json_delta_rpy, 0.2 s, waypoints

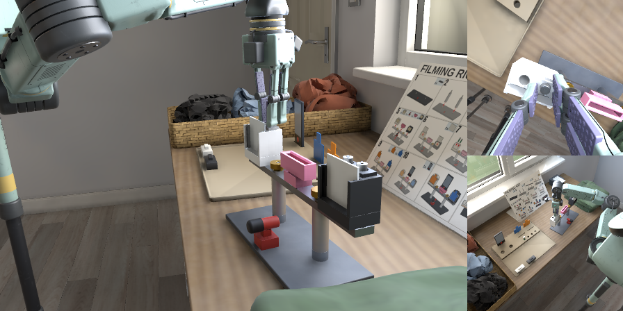R 682 -141 207, 1 0 -100, 52 -85 0, 20. Base. Camera 464 -927 376, 17 94 -29, 98 -19 -5

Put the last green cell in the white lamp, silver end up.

{"arm": {"position": {"x": 17.1, "y": 44.9, "z": 30.7}, "rotation": {"roll": -0.4, "pitch": 0.3, "yaw": 0.0}}, "base": {"forward": 0.2, "left": -0.3, "turn_left": 0.0}}
